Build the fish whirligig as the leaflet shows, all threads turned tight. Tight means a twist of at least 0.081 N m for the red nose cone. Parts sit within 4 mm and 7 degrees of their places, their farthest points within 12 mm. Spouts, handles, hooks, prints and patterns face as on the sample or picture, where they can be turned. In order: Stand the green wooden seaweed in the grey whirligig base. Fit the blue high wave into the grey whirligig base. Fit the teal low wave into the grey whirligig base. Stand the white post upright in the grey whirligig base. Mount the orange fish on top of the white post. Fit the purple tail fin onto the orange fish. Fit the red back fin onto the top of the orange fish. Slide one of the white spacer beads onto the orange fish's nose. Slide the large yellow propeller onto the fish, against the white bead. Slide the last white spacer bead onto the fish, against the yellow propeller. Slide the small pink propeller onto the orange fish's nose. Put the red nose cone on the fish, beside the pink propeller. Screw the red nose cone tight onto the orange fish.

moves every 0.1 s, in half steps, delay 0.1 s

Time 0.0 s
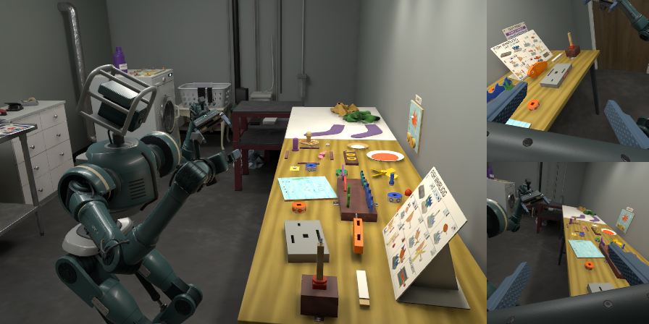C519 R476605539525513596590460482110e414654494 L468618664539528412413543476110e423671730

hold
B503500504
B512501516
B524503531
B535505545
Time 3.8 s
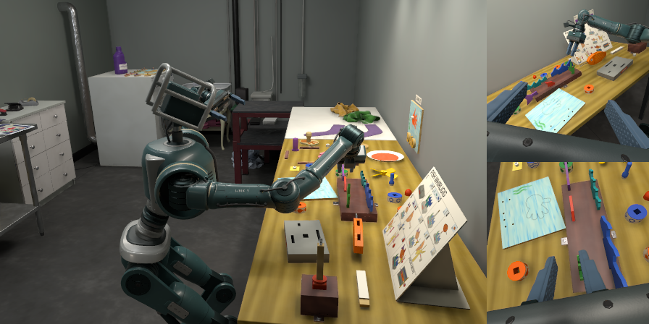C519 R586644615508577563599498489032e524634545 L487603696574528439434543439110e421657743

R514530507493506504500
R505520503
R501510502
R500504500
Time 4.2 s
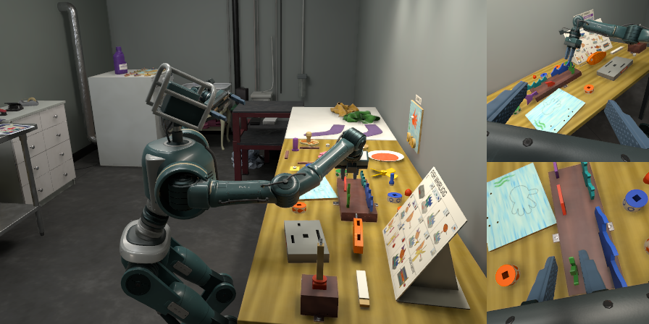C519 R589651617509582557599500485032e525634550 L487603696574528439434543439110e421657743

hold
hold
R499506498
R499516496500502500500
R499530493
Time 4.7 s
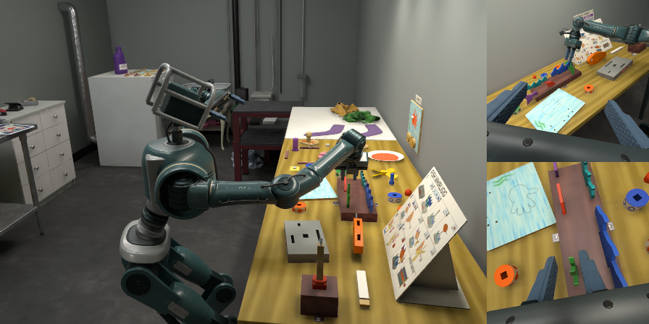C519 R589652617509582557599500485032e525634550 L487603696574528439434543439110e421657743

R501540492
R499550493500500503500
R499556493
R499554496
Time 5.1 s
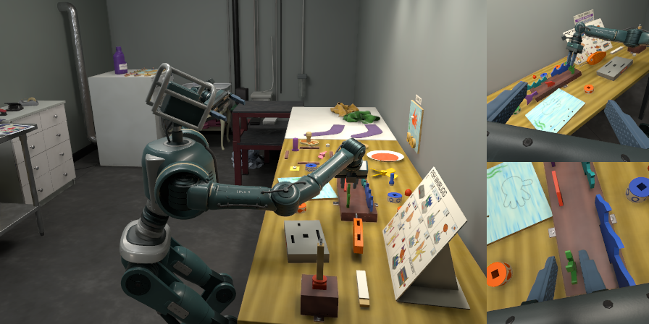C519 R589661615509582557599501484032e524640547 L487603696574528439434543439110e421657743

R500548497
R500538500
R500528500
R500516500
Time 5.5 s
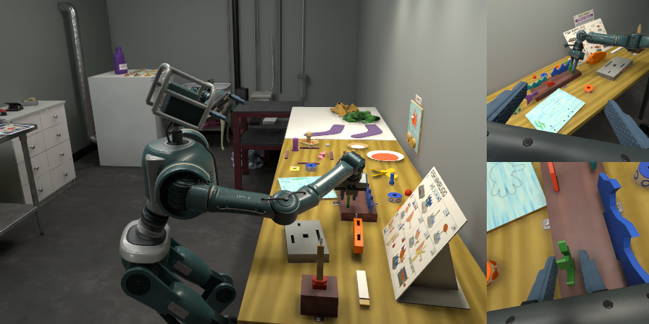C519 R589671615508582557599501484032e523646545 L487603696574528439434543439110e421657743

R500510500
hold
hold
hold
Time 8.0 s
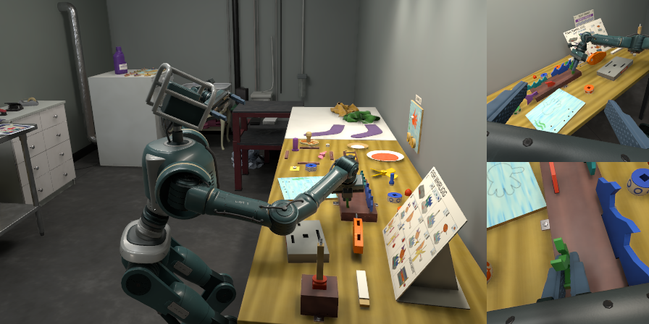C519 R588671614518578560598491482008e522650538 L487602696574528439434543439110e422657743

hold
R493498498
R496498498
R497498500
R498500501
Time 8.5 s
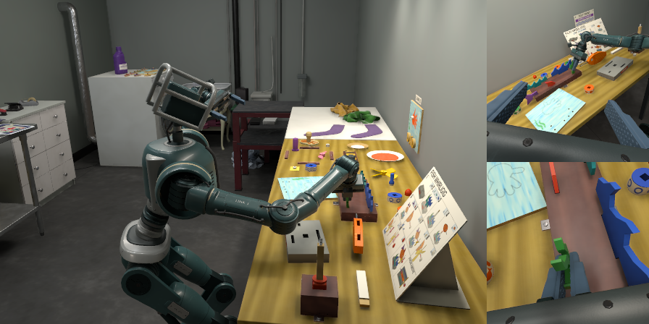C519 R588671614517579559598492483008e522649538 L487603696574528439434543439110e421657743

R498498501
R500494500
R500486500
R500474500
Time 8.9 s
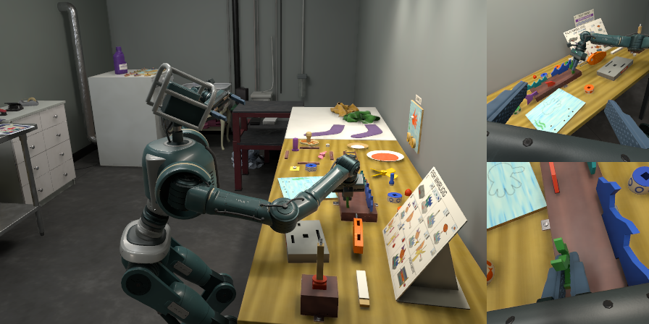C519 R588670614516579559598493483008e522649539 L487603696574528439434543439110e421657743

R501470502
R501474502
R500482500
hold
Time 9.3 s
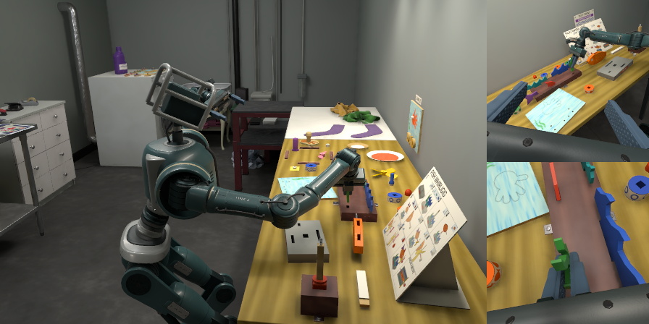C519 R588665614516579559598493483008e523645540 L487603696574528439434543439110e421657743

hold
R500500500
hold
R496500498
R487500490
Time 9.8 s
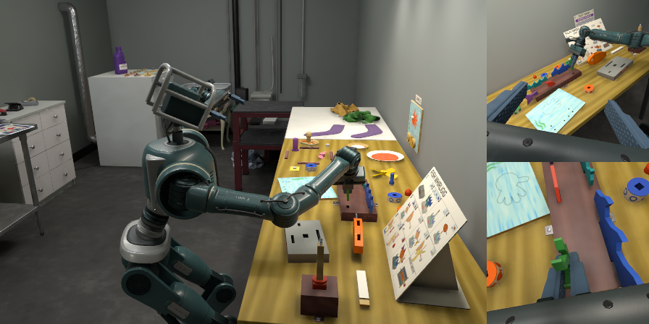C519 R588664614516579559598493483008e523645540 L487603696574528439434543439110e421657743

R472498482498498501500
R453496471498496504500
R435498463498494504500
R422496453498492504500
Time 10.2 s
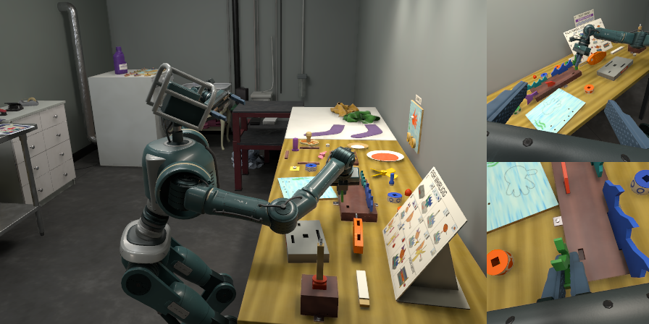C519 R580663609514580558599494485008e521647534 L487603697574528439434543439110e421657743

R413494448498492504500
R409494446498492504500
R407496444498492507500
R407496444498492507500
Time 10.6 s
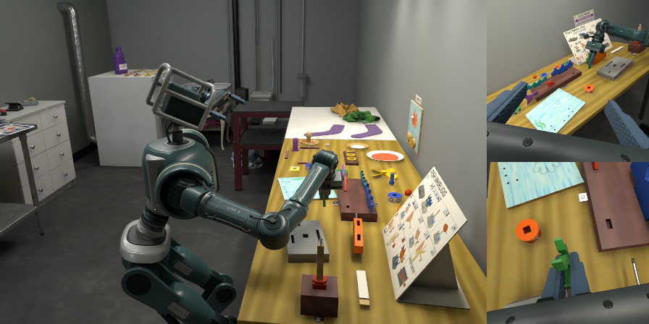C519 R561662598509581558599496490008e513650517 L487603696574528439434543439110e421657743

R413498448498492504500
R427506456498492504500
R442512465498494504500
R461518478
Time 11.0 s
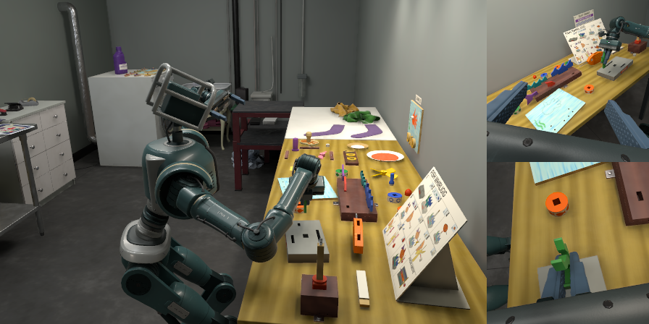C519 R544662587504582557600499495008e503651504 L487603696574528439434543439110e421657743

R477520488500498503500
R491518495
R499512498
R502506499
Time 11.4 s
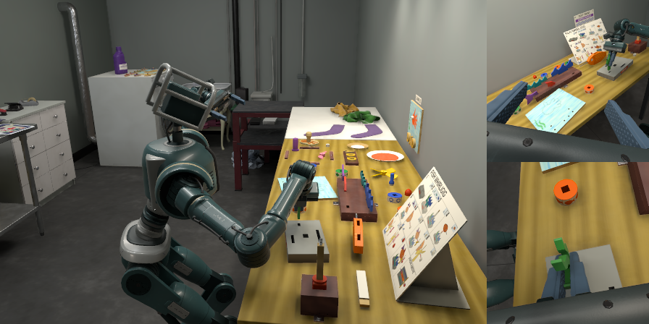C519 R539666585502582557600500496008e498652499 L487603696574528439434543439110e421657743

hold
hold
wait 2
R500502497
R501506494
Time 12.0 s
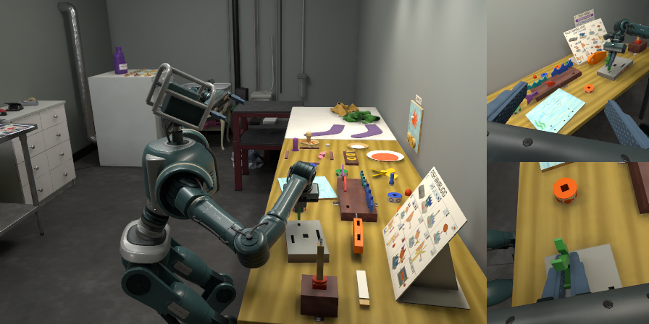C519 R540667585502582557600500496008e498652499 L487603696574528439434543439110e421657743

R499508493498502501500
R501508494
R501508494
R500506497
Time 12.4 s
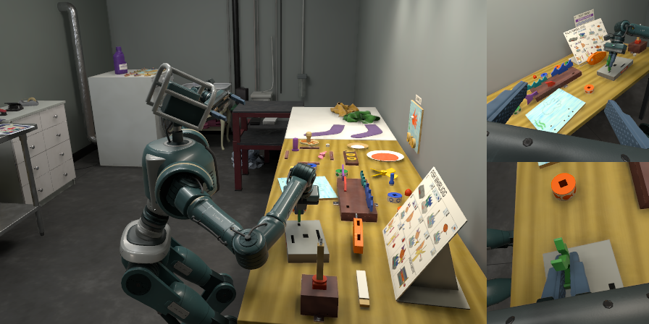C519 R540668583502583556600501496008e497652498 L487603696574528439434543439110e421657743

hold
R500500500
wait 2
R500502500
R500504500498500501500
R500506500
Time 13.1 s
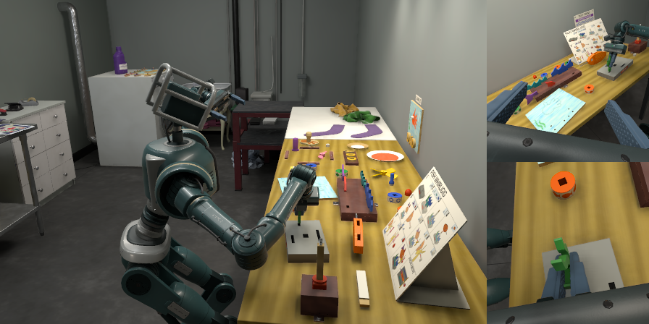C519 R540669583502583556600501496008e496653498 L487603696574528439434543439110e421657743

R500508500
R500510500
R500510500
R500510500
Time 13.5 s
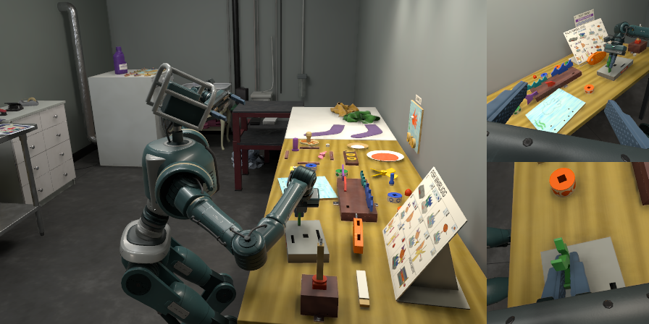C519 R540671583501583556600501496008e496653498 L487603696574528439434543439110e421657743

R500510500
R500510500
R500510500
R500510500
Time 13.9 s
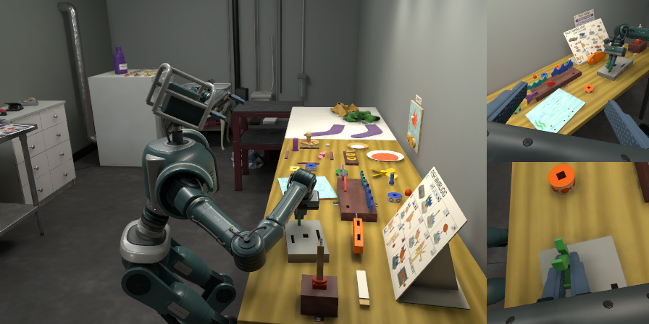C519 R540673583501583556600501496008e495654498 L487603696574528439434543439110e421657743

R500510500
R500510500
R500510500
R500510500
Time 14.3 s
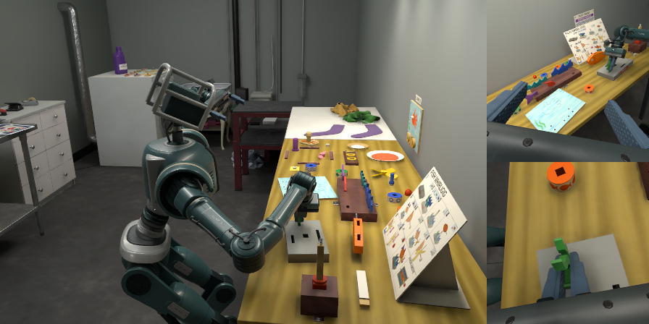C519 R540675583501583556600501496008e495655497 L487603696574528439434543439110e421657743

R500510500
R500508500
R500500500
hold
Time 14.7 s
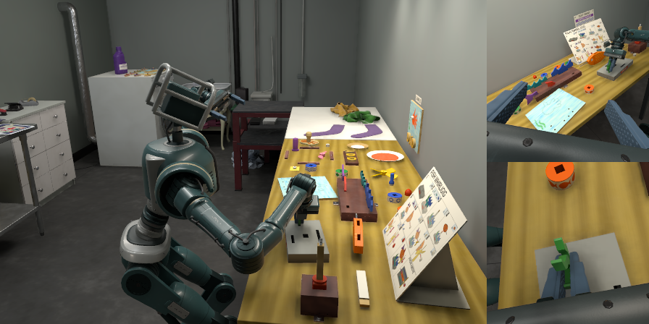C519 R540677583502583556600501495008e494655497 L487603696574528439434543439110e421657743

hold
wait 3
R500500500500500500524
hold
hold
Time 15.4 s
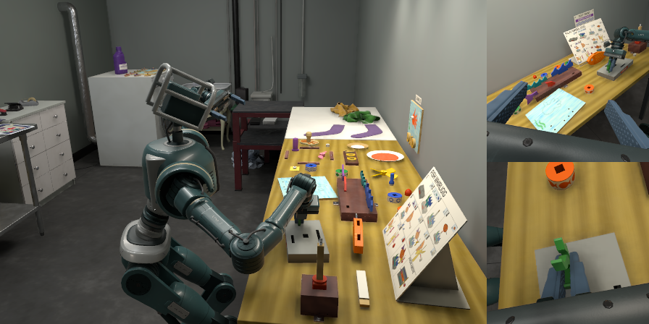C519 R540677583501583556600501496008e495655497 L487603696574528439434543439110e421657743

hold
hold
hold
hold
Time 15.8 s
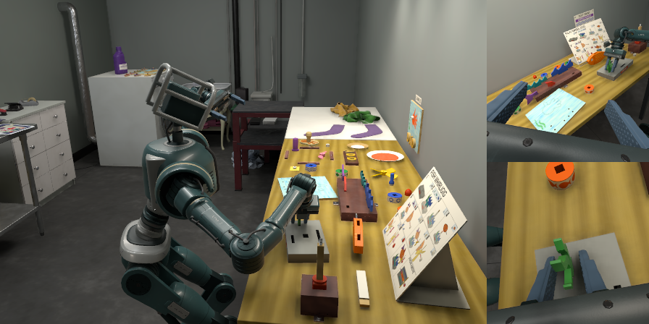C519 R540677583501583556600501496032e495655497 L487603696574528439434543439110e421657743

R500494500
R500486500
R498470501
R500454500
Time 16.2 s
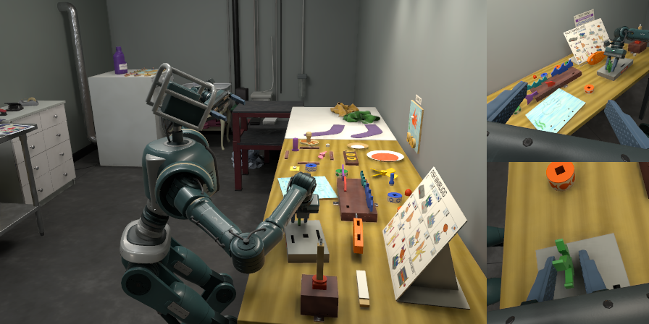C519 R540675583501583556600501496032e495655497 L487603696574528439434543439110e421657743

R501438502
R505426503
R516422510500502500500
R528426518
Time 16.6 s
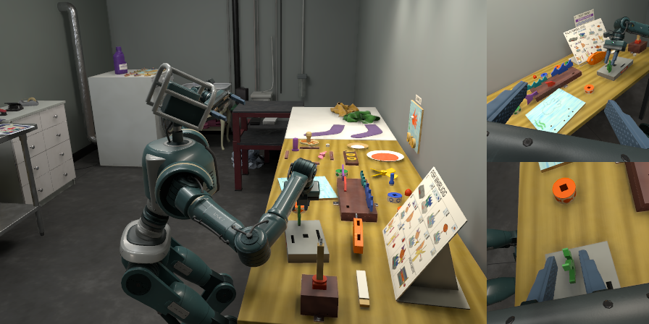C519 R540662583502583556600501496032e499650500 L487603696574528439434543439110e421657743

R547440531500504500500
R564456540502506499500
R570476544502506499500
R566488542500506500500
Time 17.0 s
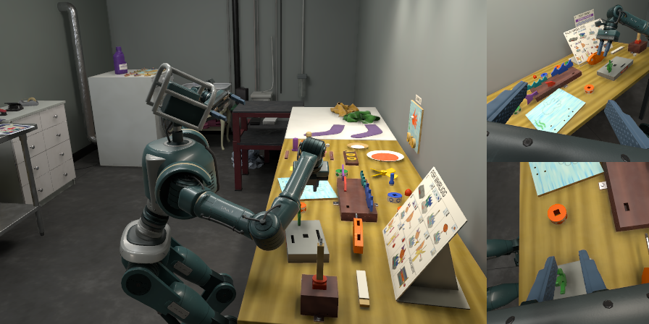C519 R550649589503583556600501493032e510644510 L487603696574528439434543439110e421657743

R550498532
R532504520500502497500
R518504509
hold
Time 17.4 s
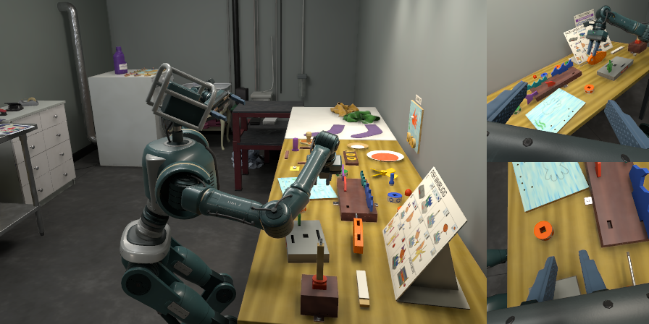C519 R561647597504583556599501490032e516642520 L487603696574528439434543439110e421657743

R501500502
hold
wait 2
B503500500
B514501500
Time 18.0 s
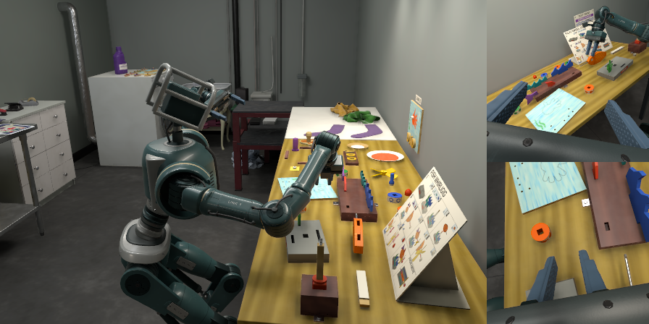C519 R562648597505583556599501490032e516642520 L487603696574528439434543439110e421657743

B529503501
B542504501
B547504501
B543504501
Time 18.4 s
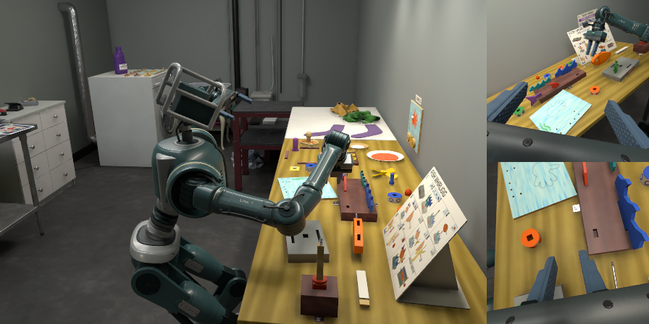C519 R573648599505583556599501490032e527642522 L497603699575528440434543439110e432657745

B531503500
B515502500
hold
hold
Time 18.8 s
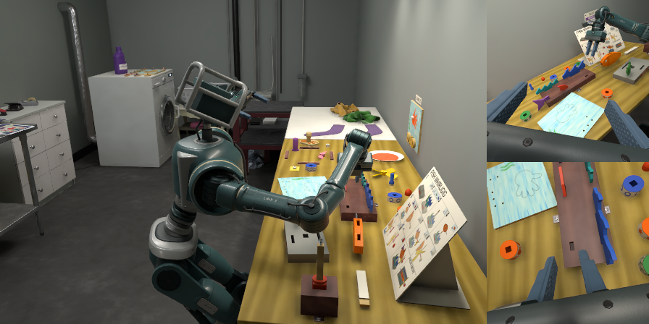C519 R588648602505583556600501490032e542642525 L512603702574528440434543439110e446657748

hold
hold
hold
R511502507
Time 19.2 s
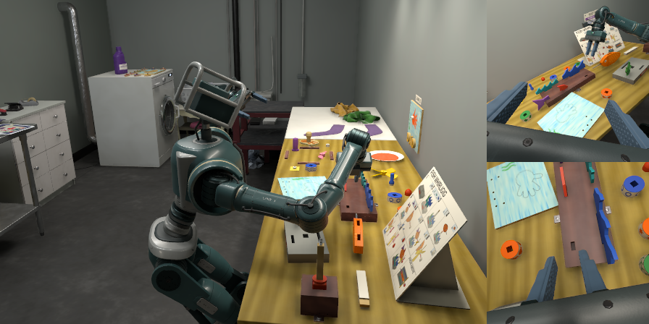C519 R587648602505583556600501490032e541642525 L511603701575528440434543439110e446657748

R526506515500502500500
R544510528500504500500
R559514537502506499500
R570522544502506499500
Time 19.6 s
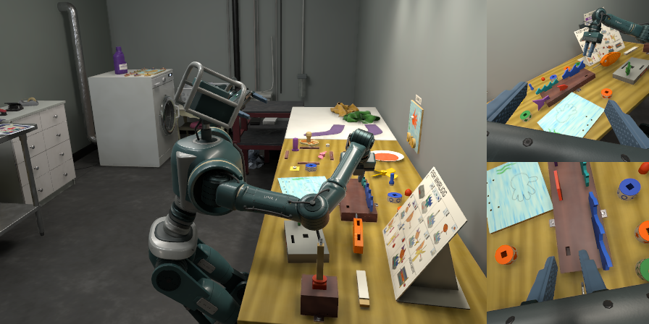C519 R592649606506583556599501489032e543641530 L511603701575528440434543439110e446657748

R571532542502506499500
R558544535502506499500
R540554524
R523560512
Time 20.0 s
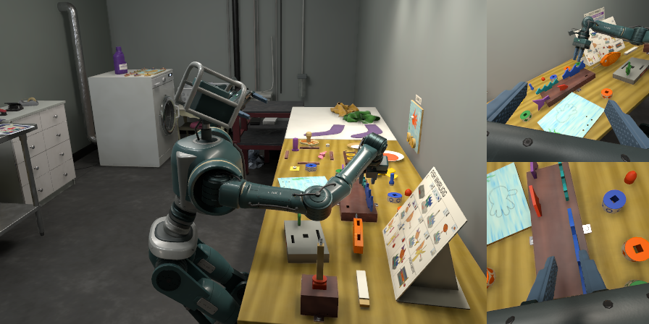C519 R606656615508582557599501485032e547641542 L511603702575528440434543439110e446657748

R509560505
R501548502
R500534500
R500520500
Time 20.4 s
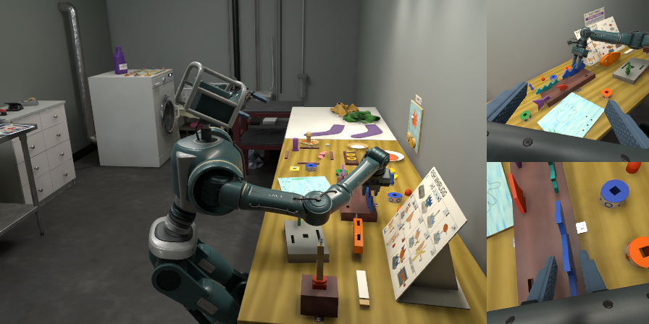C519 R609668616508582557599501484032e547646543 L511603701575528440434543439110e446657748

R500510500
hold
hold
hold
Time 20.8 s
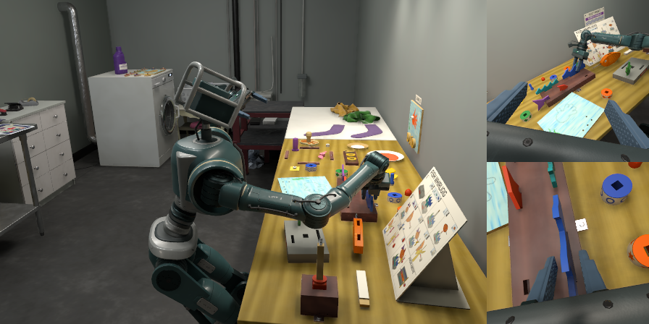C519 R609671616509582557599501484032e547648543 L511603702575528440434543439110e446657748

R500502497
R499502496500500500468
R499502496
hold
hold
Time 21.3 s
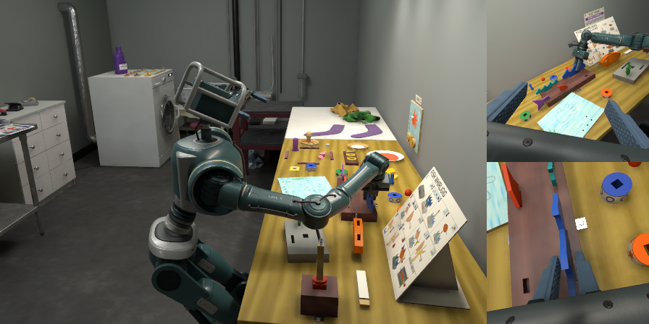C519 R609672616509582557599501484017e547648542 L511603701575528440434543439110e446657748

hold
hold
hold
R500496500
R501488502
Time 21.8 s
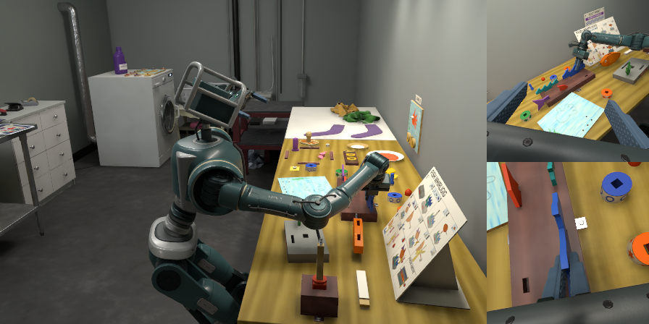C519 R609672616509582557599501484008e547648542 L511603702575528440434543439110e446657748

R500478503
R498470501
R497462500
R495456497
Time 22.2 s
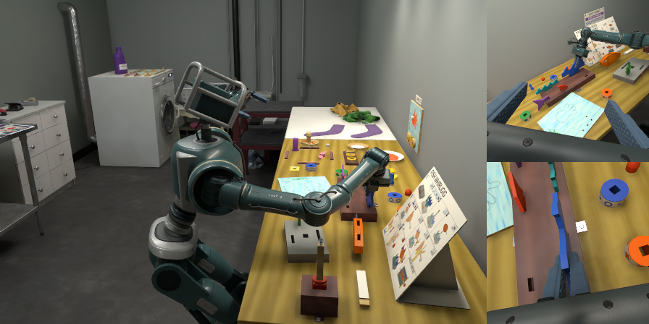C519 R609667616509582557599501484008e547646543 L511603702575528440434543439110e446657748

R484456484
R470460470500498500500
R456468453
R444474442501496502500
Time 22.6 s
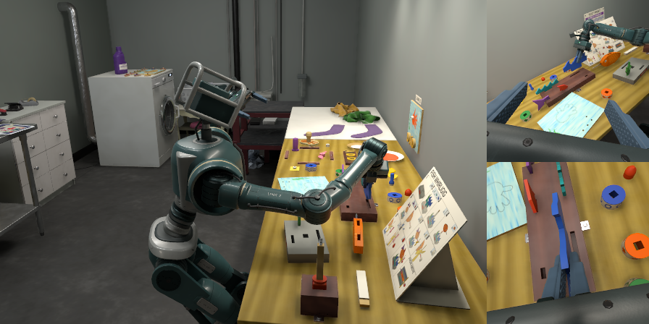C519 R604657611509582557599500485008e547643539 L511603702575528440434543439110e446657748

R435480434501494502500
R430486428
R429490426500496503500
R428496425500494503500
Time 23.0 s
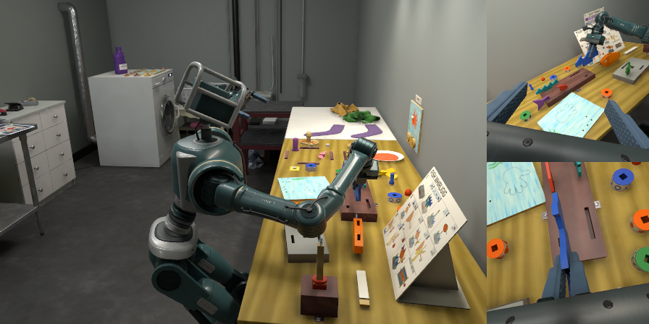C519 R592653598508582557599500487008e540644523 L511603702574528440434543439110e446657748

R428500425
R428502425498496501500
R428504425498494501500
R428510425
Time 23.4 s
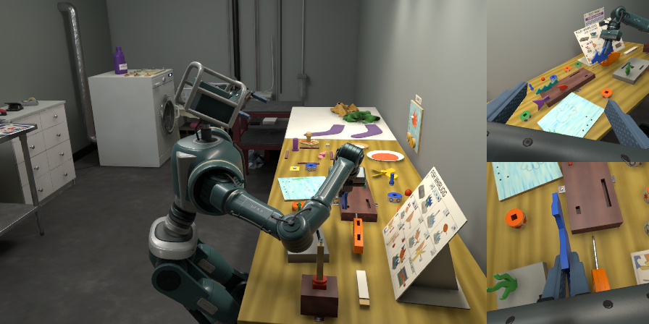C519 R574653580505582557600500490008e527646506 L511603702574528440434543439110e446657748

R429516426501496502500
R433520431501494502500
R442526439
R454532450500496503500
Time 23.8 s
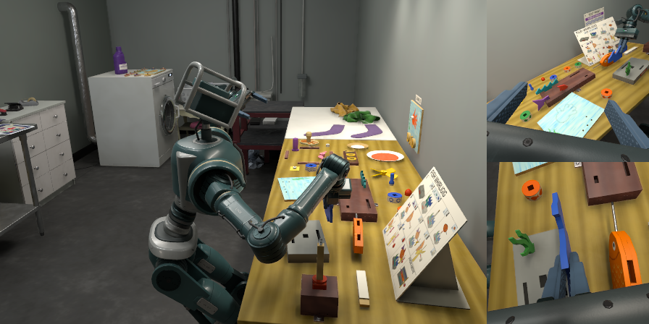C519 R559656564503582557600500494008e507644492 L511603701574528440434543439110e446657748

R469532466
R481530480500498500500
R491524492
R497516497
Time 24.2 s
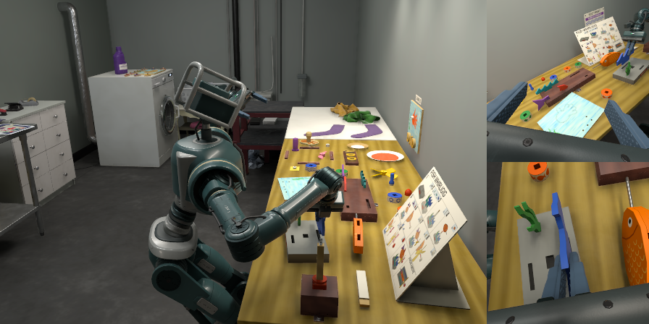C519 R553663558502582557600501495008e493639486 L511603702575528440434543439110e446657748

R502508499
hold
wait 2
R500500500
R500502500
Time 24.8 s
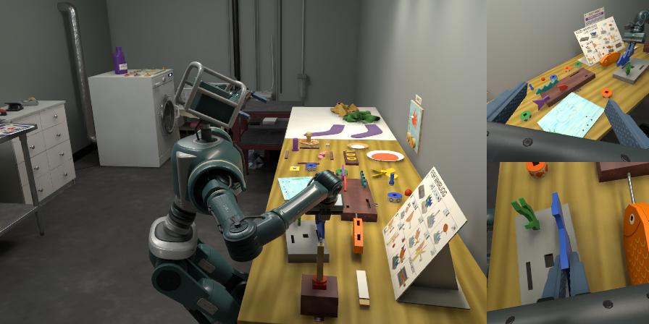C519 R553664558502582557600501495008e492639486 L511603702575528440434543439110e446657748

R500506500
R500510500
R500512500
R500512500
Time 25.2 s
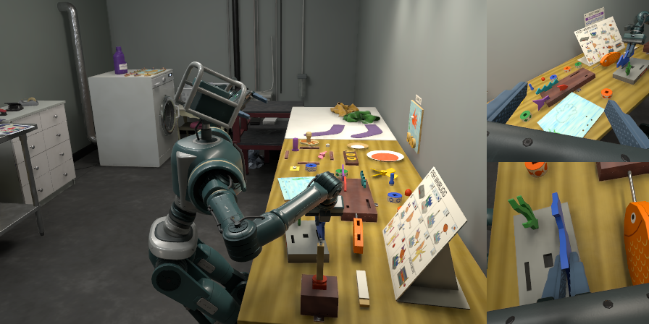C519 R553666558502582557600501495008e492639486 L511603702575528440434543439110e446657748

R500510500
R498510501
R498512501
R500512500
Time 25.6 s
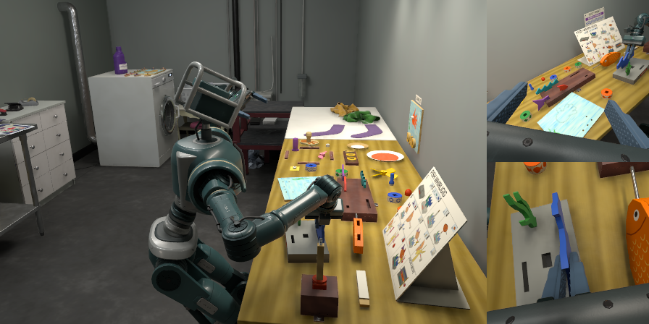C519 R553669558502582557600501495008e491639485 L511603702575528440434543439110e446657748

R502510499
R500510500
R500510500
R500510500
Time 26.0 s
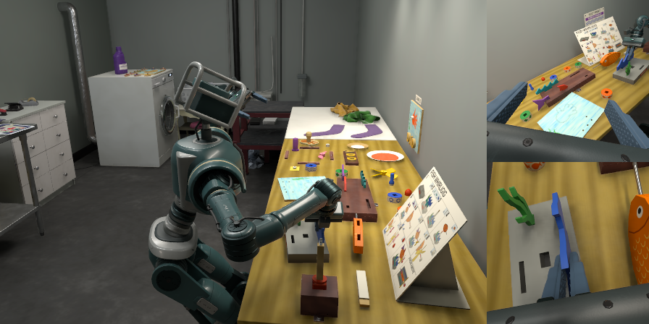C519 R553671558502582557600501495008e490639485 L511603702575528440434543439110e446657748

R500512500
R500512500
R500510500
R500510500
